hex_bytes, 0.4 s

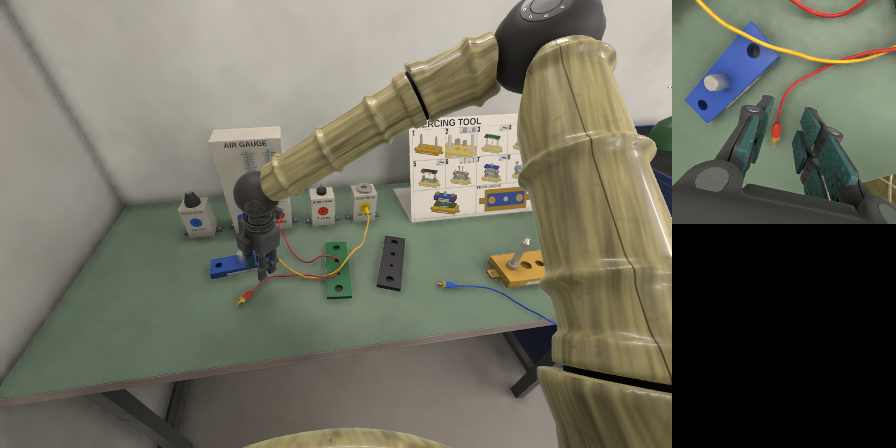R -187 531 473, -15 98 9, 74 18 -65, 33. Base. Camera 622, 0 64 77, 100 0 0

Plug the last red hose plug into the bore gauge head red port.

6757BF9447CF7D566AB37800800800
